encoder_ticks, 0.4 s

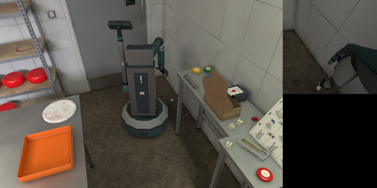R joints 35 52 126 -33 16, 447 -237 383, 9 14 -99, 68 -74 -5, 30, tips 15 15 124, 15 78 125, 6 44 74. Torso joints 279. Base. Camera -1762 -193 1896, 77 10 -63, 8 -100 -6
2441,2636,3481,1674,2233,30,15,15,124,15,78,125,6,44,74,279,0,0,2048

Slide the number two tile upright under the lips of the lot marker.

2518,2828,3355,1586,2258,30,15,15,124,16,78,125,6,44,74,279,0,0,2048
